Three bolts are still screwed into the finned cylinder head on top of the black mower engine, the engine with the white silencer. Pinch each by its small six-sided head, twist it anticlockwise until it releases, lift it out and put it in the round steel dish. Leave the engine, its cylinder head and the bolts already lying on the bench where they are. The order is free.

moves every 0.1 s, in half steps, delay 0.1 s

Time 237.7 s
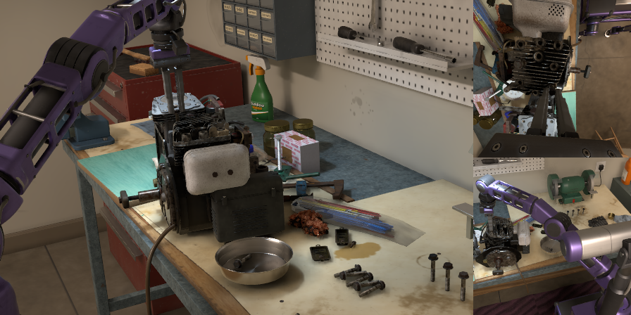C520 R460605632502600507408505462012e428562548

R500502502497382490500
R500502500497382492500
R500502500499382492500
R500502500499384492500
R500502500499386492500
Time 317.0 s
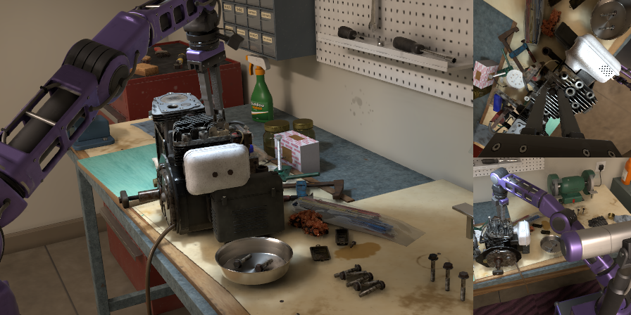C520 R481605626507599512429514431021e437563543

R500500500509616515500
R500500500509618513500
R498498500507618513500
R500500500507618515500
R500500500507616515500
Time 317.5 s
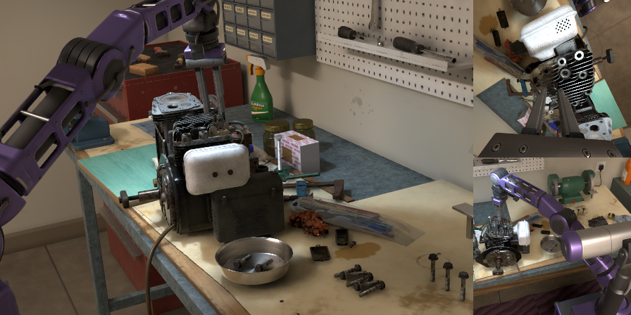C520 R481605626508599512405504532021e435562544

R500500498509616515500
R498502500509616513500
R500500500507618513500
R500500502507618515500
R502502500509618515500
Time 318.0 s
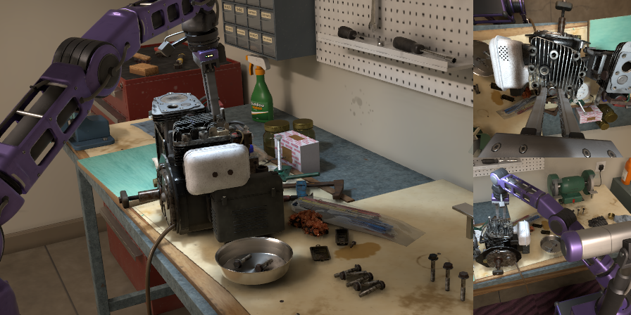C520 R481604626508599512484489598021e434562544

R500498498509616513500
R498498500507616513500
R500502502507616515500
R502500500509616515500e504502500
R500500500509612513500
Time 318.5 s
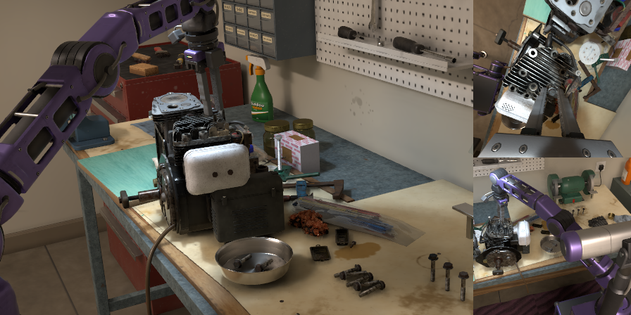C520 R481605626507599512580487558021e432563546

R500500500505582508500
R500500502503548506479
R500500500502522502500
hold
hold
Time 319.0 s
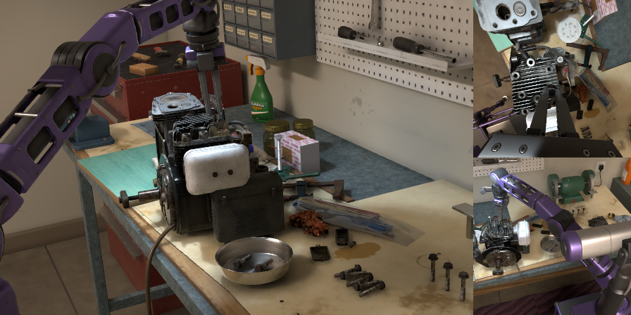C520 R481605626507599513600493498012e432562545

hold
R500500498498486500500
R500500498496468496500
R500500498495432492500
R500502498493400487500
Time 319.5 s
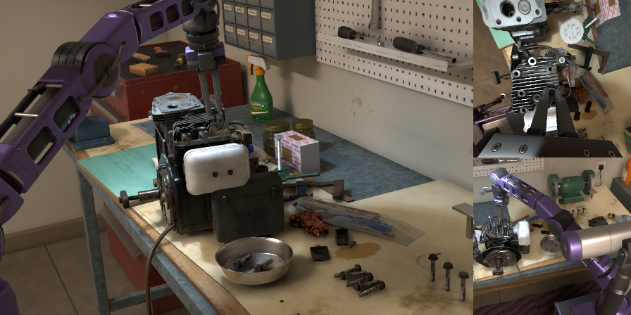C520 R481605626507599512599492508012e432562545

R500502498493386485500
R502502498491384485500
R502502500491382485500
R502502500491382485500
R502502500493382485500
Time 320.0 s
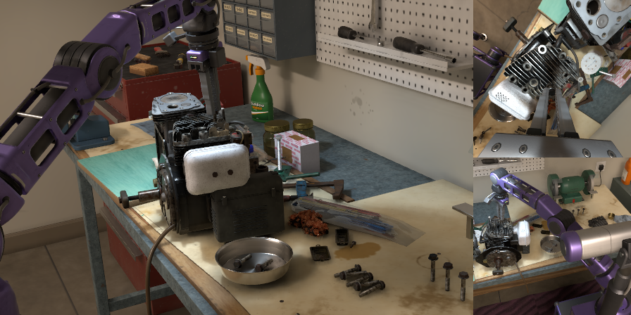C520 R481605626507599512545486588012e434563545

R502502500493382485500
R502502500493382485500
R502502500493382485500
R502502500493382485500
R502502502493384485500
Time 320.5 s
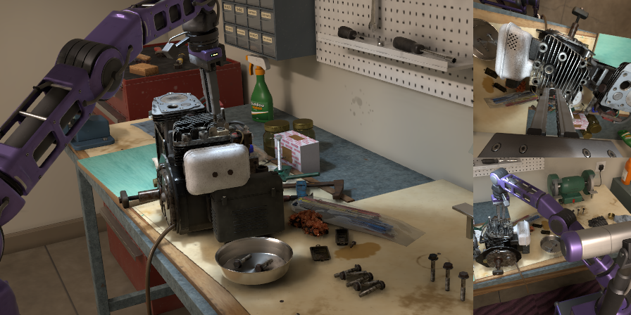C520 R481605626507599512441494580012e435562544

R502502502491384485500
R502502502491382485500
R502502502493382485500
R502502502493382485500
R502502502493382485500
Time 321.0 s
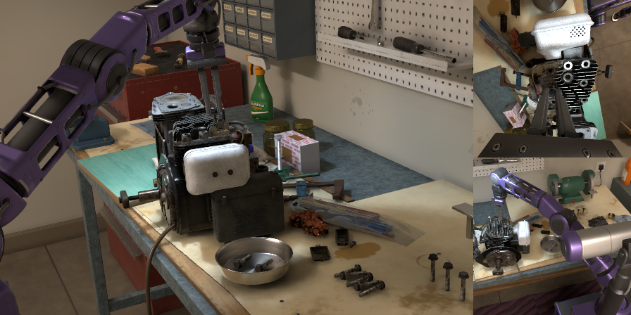C520 R481605626507599512402508485012e437563543

R500502502493384485500
R500500502493384483500
R500500502493382483500
R500498502493382485500
R500498500493386487500
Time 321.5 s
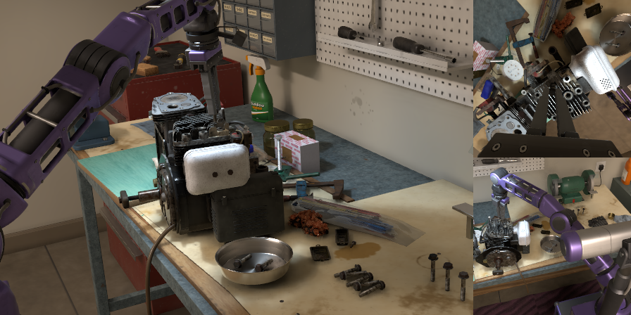C520 R481605626507599512470514406012e438564543

R500496500495400488500
R500494500497420490500
R500494500499454494500
R500494500498484498500
hold
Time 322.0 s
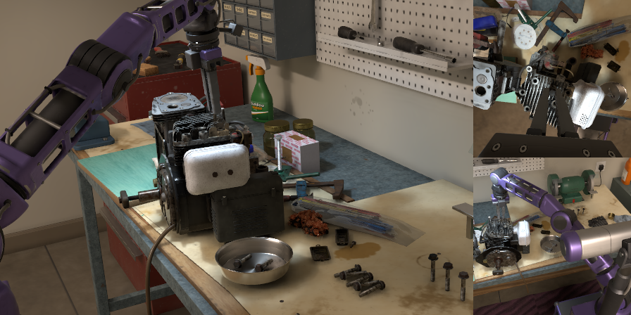C520 R481604626508599512547507412012e438564542

hold
R500494500504532504510
R500494500505566508509
R498496498507592511500
R500504500507608513500
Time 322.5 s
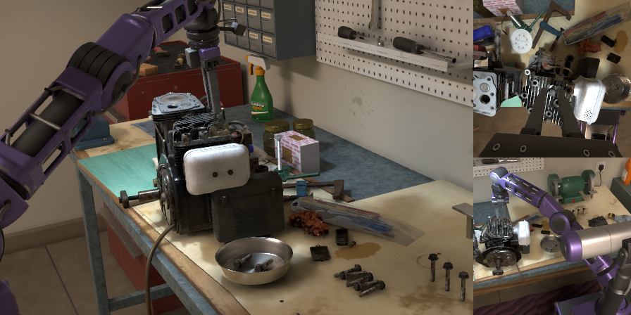C520 R481603626507599512526510404021e438565544

R500502500507614513500
R500502502507616515500
R498502500509618515500
R500502498507618513500
R500500498507616513500
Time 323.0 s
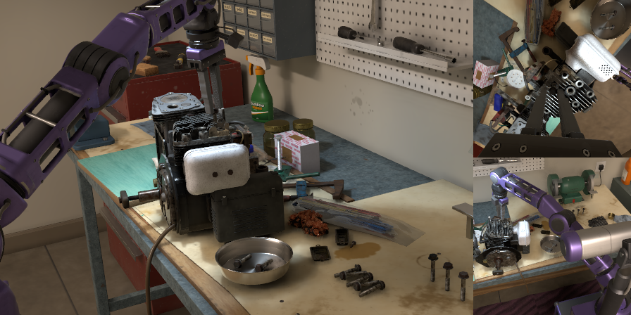C520 R481604626507599512429514431021e437564543

R500502502507616515500
R500500500509618515500
R498502502507618515500
R498500498507618513500
R500502500507616513500e500494496
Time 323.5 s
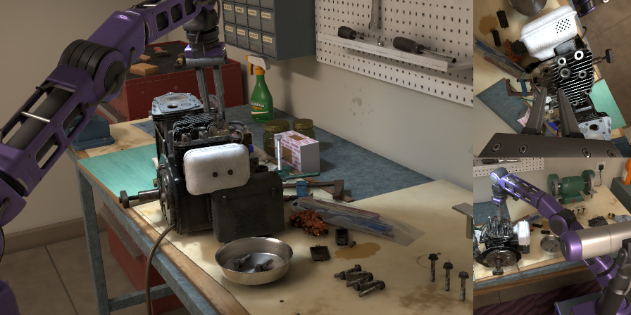C520 R481604626507599512405503532021e435563544

R500500498509616513500
R502502500509618515500
R500500500509618515500
R500500502507616515500
R500500500507616515500
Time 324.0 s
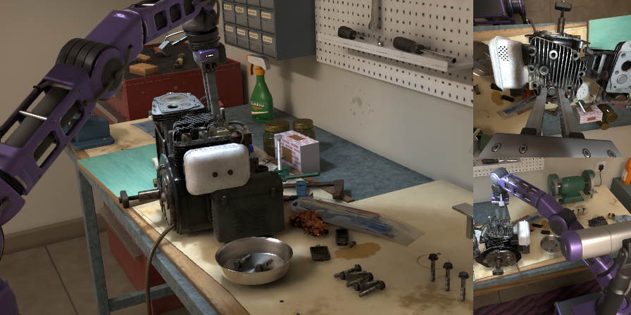C520 R481605626507599512484489598021e435562544

R498502502507618513500
R500498500509618513500
R500500500509616513500
R500500498509616515500
R500500500507612513500
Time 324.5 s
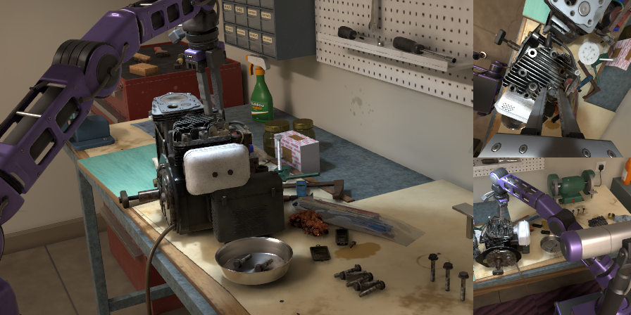C520 R481604626508599512580487558021e433562545

R500500500505582510500
R500502502503548506479
R500498500502522502500
hold
hold
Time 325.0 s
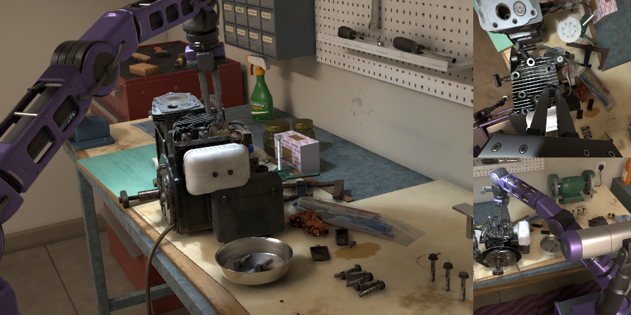C520 R481604626507599512600493498012e432562545

R500500500500498500500
R500500500498486498500
R500500500498468496500
R500500500497434492500
R500502500493402487500
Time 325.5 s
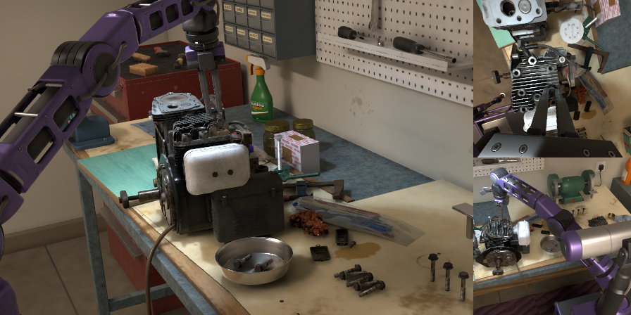C520 R481604626507599512599492509012e433562545

R500502500491386485500
R500502500493384485500
R500502500493384485500
R500502500491382485500
R500502500491382485500
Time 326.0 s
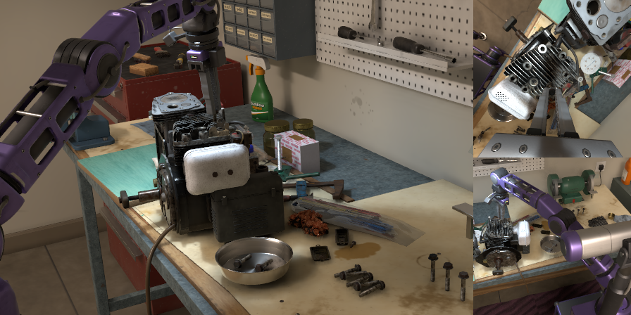C520 R481604626507599513545486588012e434561544

R500502500493384487500
R500502500493382487500
R500502500493382485500
R500502500493384485500
R502502500491384485500
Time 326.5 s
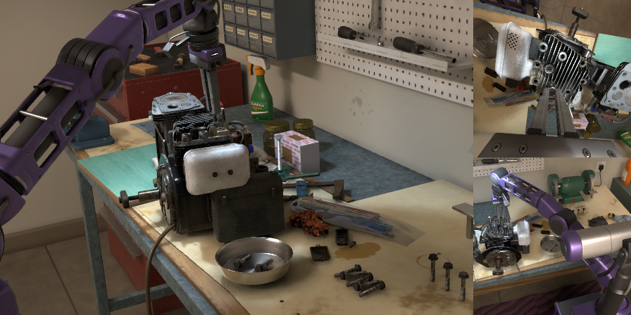C520 R481604626507599512450493586012e435562543

R502502500491382485500
R502502500491382485500
R502502500491382485500
R502502500491384485500
R502502500493384485500
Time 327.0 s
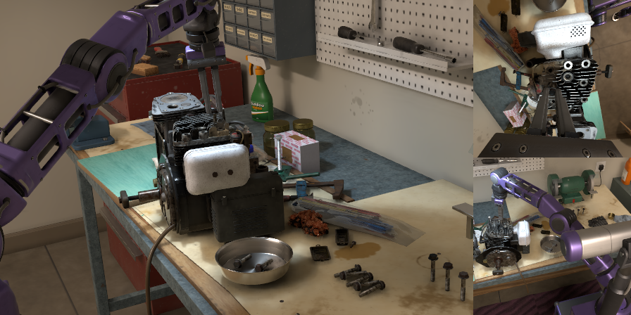C520 R481604626507599512402509484012e437563543

R502502500493384485500
R502500500493382483500
R502500500493382483500
R502498500493382485500
R502496500493386485500
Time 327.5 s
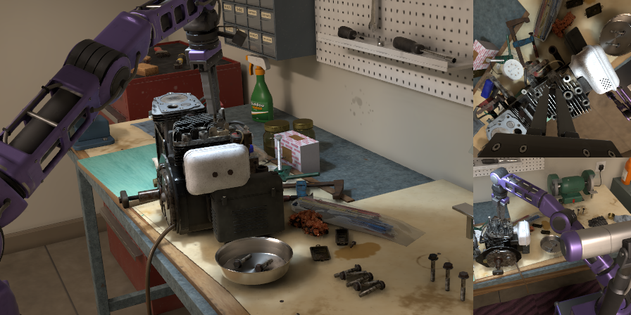C520 R481604626507599512470514406012e438564543

R502496500495400488500
R502494500497420490500
R500494500499454494500
hold
hold
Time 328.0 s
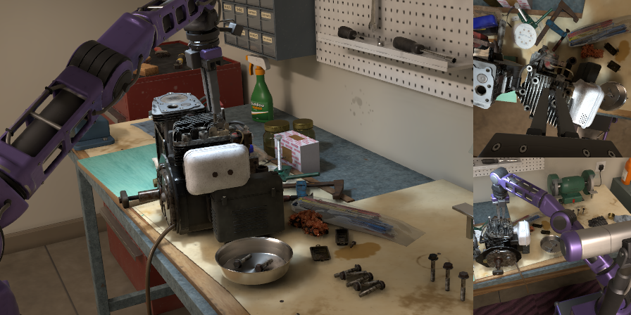C520 R481604626507599512548507412012e438564543

hold
R500494500504532502510
R500494500505566506509
R500496500507592511500
R500504502507606515500
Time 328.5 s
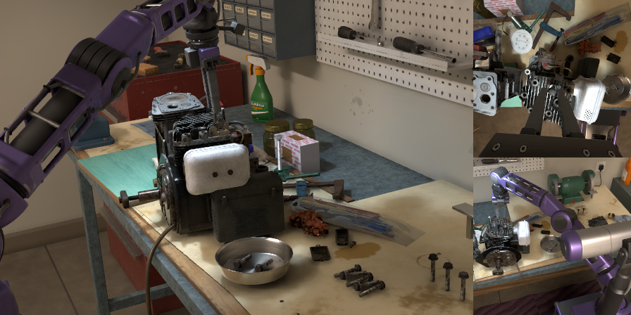C520 R481603626508599513526510404021e438563542

R500504500507614515500
R500504500507616515500e500502498
R500502500509618515500
R500500498509618515500
R498500500507616515500
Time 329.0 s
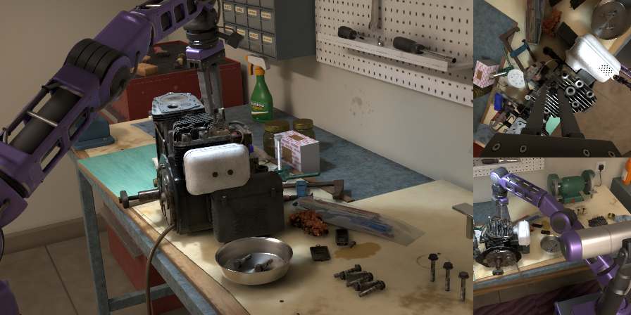C520 R481604626507599513429514431021e438563543

R500502500507616515500
R500502500507618515500
R500500500507618515500
R500500500507618515500
R500502500507616515500
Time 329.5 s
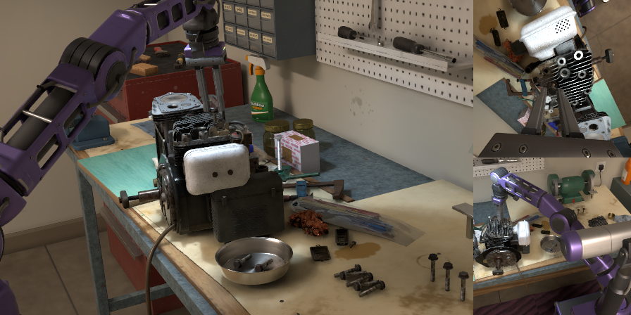C520 R481604626507599513405503532021e436563543

R498500500509616513500
R498502500509616513500
R500500500509618515500
R500500500507618515500
R500500500507616515500
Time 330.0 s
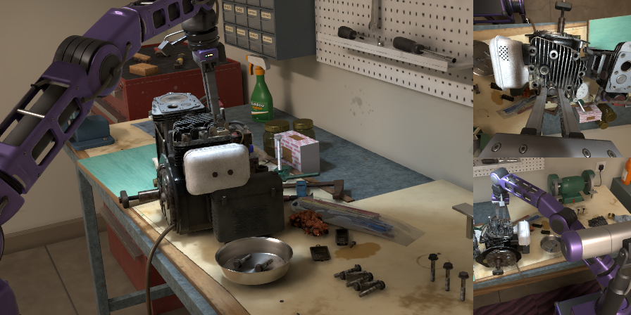C520 R481604626508599513484488598021e434561544

R500500500509616515500
R502500500509618515500
R500500500509618515500
R500500502507616515500
R500500500507610513500
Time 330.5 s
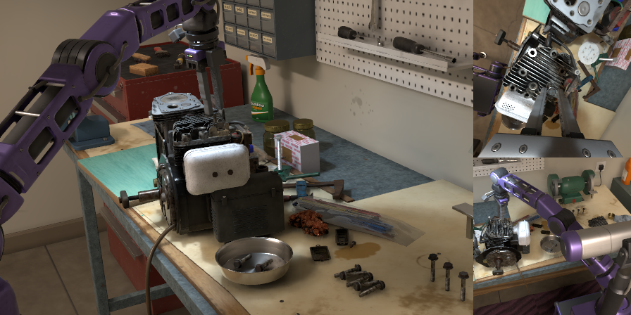C520 R481604626507599513581487558021e433561545

R500502500505582508500
R498496498504548504479
R500500502502522502500
hold
hold
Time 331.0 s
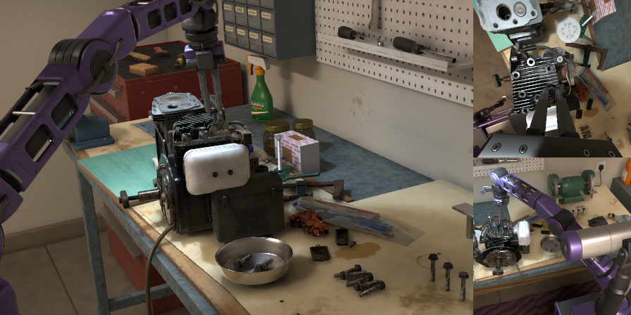C520 R481604626508599513600492497012e432561545

R500502500500496500500
R500502500498486500500
R500502500498470498500
R500504500495434492500
R500504500493400487500
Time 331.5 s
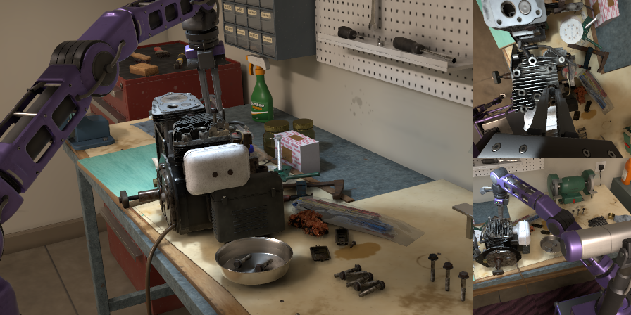C520 R481604626507599513599492508012e432562545

R500504500491386485500
R500504500493384485500
R500504500491382485500
R502506500491382485500
R504506500491384485500
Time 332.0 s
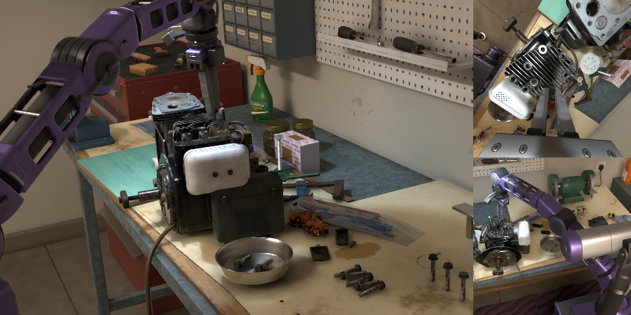C520 R481604626507599513544485588012e433561544

R504506500493384485500
R504504502493382485500
R504504502493382485500
R502504502491382485500
R502504500491382485500
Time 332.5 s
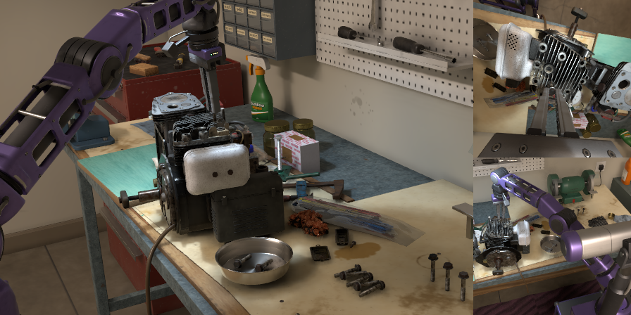C520 R481604626507599513441494581012e435562544

R502504500491382485500
R504504498493382485500e511500491
R504504500493382483500
R504504498493384483500
R504502500491384483500
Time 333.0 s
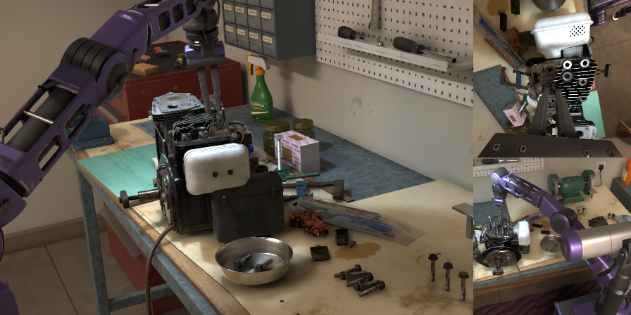C520 R480604626507599513402509484012e437562543

R506502500491382483500
R506502500493382483500
R506500500493384483500
R506500500493384483500
R504498502493386483500
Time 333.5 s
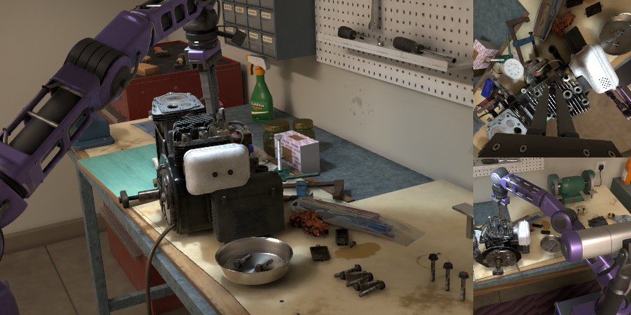C520 R480604626507599512470514406012e438563542

R504496502495400488500
R502494502497420490500
R502496502499454494500
R502496502500484498500
hold
